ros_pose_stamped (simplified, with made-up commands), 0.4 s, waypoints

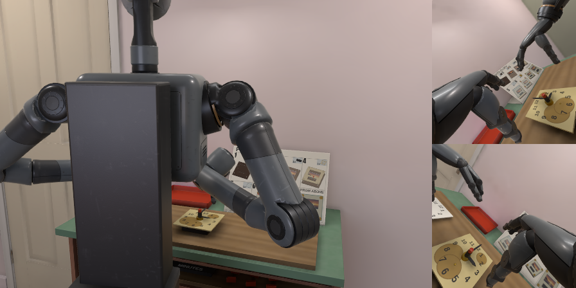R 388 -126 999, 37 6 -93, 92 11 38, 96, tips 17 -13 122, 29 106 123, 6 107 125, -18 107 121. L 428 54 1001, 35 -46 -82, -49 66 -58, 96, tips 17 13 122, 29 -106 123, 6 -107 125, -18 -107 121. Base. Camera -772 -272 1406, 97 12 -21, 12 -99 1
right_pose: {position: {x: 0.3883, y: -0.1264, z: 0.9995}, orientation: {x: 0.650, y: 0.735, z: 0.147, w: 0.123}}
right_gripper: {position: 0.0960}
right_thumb: {thumb_x: 0.0169, thumb_y: -0.0127, thumb_z: 0.1219}
right_index: {index_x: 0.0291, index_y: 0.1060, index_z: 0.1235}
right_middle: {middle_x: 0.0056, middle_y: 0.1070, middle_z: 0.1246}
right_ring: {ring_x: -0.0180, ring_y: 0.1068, ring_z: 0.1211}
left_pose: {position: {x: 0.4276, y: 0.0535, z: 1.0012}, orientation: {x: -0.299, y: 0.905, z: -0.287, w: 0.098}}
left_gripper: {position: 0.0960}
left_thumb: {thumb_x: 0.0169, thumb_y: 0.0126, thumb_z: 0.1220}
left_index: {index_x: 0.0291, index_y: -0.1060, index_z: 0.1235}
left_middle: {middle_x: 0.0056, middle_y: -0.1069, middle_z: 0.1246}
left_ring: {ring_x: -0.0180, ring_y: -0.1070, ring_z: 0.1210}
base: {forward: 0.0000, left: 0.0000, turn_left: 0.000}

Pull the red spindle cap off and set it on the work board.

right_pose: {position: {x: 0.3836, y: -0.1256, z: 1.0019}, orientation: {x: 0.650, y: 0.735, z: 0.149, w: 0.125}}
right_thumb: {thumb_x: 0.0168, thumb_y: -0.0127, thumb_z: 0.1219}
left_pose: {position: {x: 0.4219, y: 0.0523, z: 1.0034}, orientation: {x: -0.298, y: 0.905, z: -0.288, w: 0.100}}
left_index: {index_x: 0.0291, index_y: -0.1059, index_z: 0.1235}
base: {forward: 0.0194, left: -0.0001, turn_left: -0.008}
